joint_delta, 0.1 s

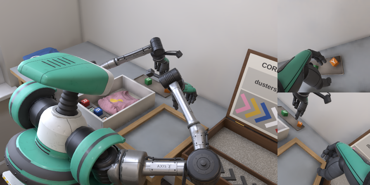R joints 124 61 -75 121 -104 85 -127, 544 -172 164, 9 1 -100, 99 12 9, 34, tips 15 22 125, 21 71 125, 4 71 125, -13 71 121, -28 74 109. L joints 110 9 -61 55 44 -98 58, 727 73 106, -10 -4 -99, -91 -40 11, 47, tips 15 -16 124, 24 -78 125, 7 -78 125, -10 -40 66, -22 -39 60. Torso joints 92. Base. Camera -279 -724 873, 60 57 -56, 70 -72 2

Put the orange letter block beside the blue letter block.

R500500500500500500500499t500500500i500500500m500500501r500500500l500500500 L505454491404478534518501t500500500i500500500r500500499l500500500
